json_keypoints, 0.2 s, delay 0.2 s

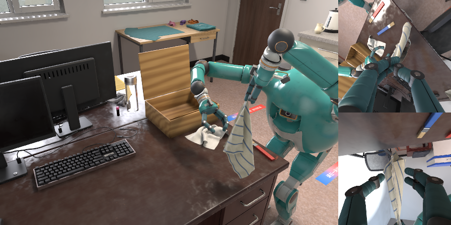R 546 -67 170, 17 88 -45, -98 19 0, 43, tips 0 -31 146, 12 30 147, -12 29 147. L 565 83 389, -2 -30 -95, 76 62 -22, 0, tips 0 -6 141, 12 3 143, -12 -4 147. Base. Camera 1256 599 810, -48 -72 -51, -83 55 1
{"right": {"points": [525.5, -172.4, 224.9, 576.4, -73.3, 170.3, 514.6, -61.4, 170.6], "thumb": [0.0, -30.6, 145.5], "index": [11.5, 29.5, 146.9], "middle": [-11.5, 29.4, 146.6]}, "left": {"points": [567.5, 119.5, 502.9, 572.2, 89.4, 386.4, 557.1, 77.0, 390.7], "thumb": [0.0, -6.1, 141.3], "index": [11.5, 3.5, 143.4], "middle": [-11.5, -4.2, 146.9]}, "base": [0.0, 0.0, 0.000]}

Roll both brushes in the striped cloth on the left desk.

{"right": {"points": [528.1, -163.5, 219.2, 579.7, -63.7, 167.2, 519.9, -51.3, 167.5], "thumb": [0.0, -29.9, 145.5], "index": [11.5, 28.9, 146.9], "middle": [-11.5, 28.4, 146.6]}, "left": {"thumb": [0.0, -25.4, 127.3], "index": [11.5, 18.4, 134.2], "middle": [-11.5, 18.5, 133.4]}}
